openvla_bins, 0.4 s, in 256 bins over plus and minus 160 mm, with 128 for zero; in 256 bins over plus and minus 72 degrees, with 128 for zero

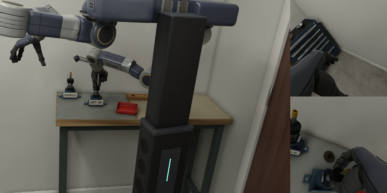R -267 -53 1694, -11 92 36, 13 -35 93, 28, tips 15 22 124, 24 64 125, 6 66 125, -10 40 62, -21 39 56. L -476 -148 1290, -8 87 49, 96 19 -19, 96, tips 15 12 123, 21 -106 124, 4 -106 125, -13 -107 122, -28 -104 102. Base. Camera 704, 11 -92 -37

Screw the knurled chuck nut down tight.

128 128 128 125 155 138 33 128 130 127 128 127 128 128 127 128 128 128 126 128 128 126 128 128 128 128 128 128 255 128 128 128 128 128 128 128 128 128 128 128 128 128 128 128 128 128 128
